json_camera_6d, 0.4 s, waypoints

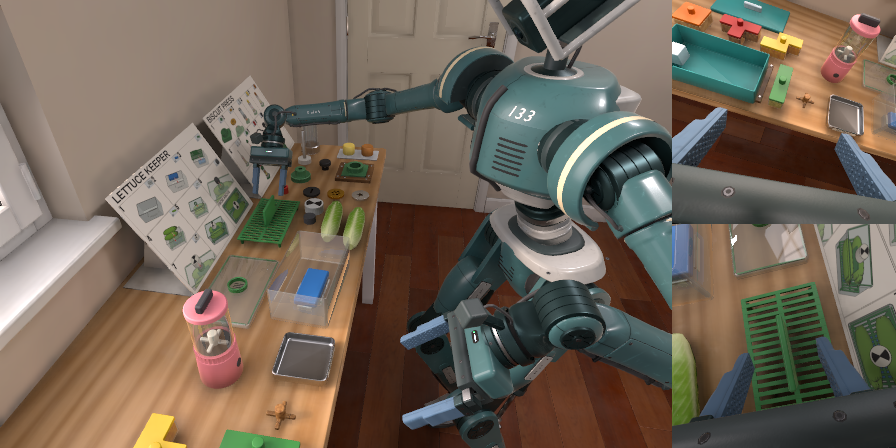R -191 -94 1277, -9 100 0, -98 -9 16, 64. L 102 202 597, -75 49 44, 9 -59 80, 110. Base. Camera 761, -2 -82 -57
{"right": {"position": [-0.191, -0.094, 1.277], "rotation": [-0.161, -0.012, -0.987, -0.983, -0.087, 0.161], "gripper": 0.064}, "left": {"position": [0.102, 0.202, 0.597], "rotation": [-0.650, -0.648, -0.398, 0.093, -0.587, 0.804], "gripper": 0.110}, "base": [0.000, 0.000, 0.000]}

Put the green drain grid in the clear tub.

{"right": {"position": [-0.192, -0.053, 1.289], "rotation": [-0.163, 0.010, -0.987, -0.984, -0.082, 0.161], "gripper": 0.040}, "left": {"position": [0.101, 0.202, 0.597], "rotation": [-0.650, -0.647, -0.398, 0.093, -0.587, 0.804], "gripper": 0.110}, "base": [0.000, 0.000, 0.000]}
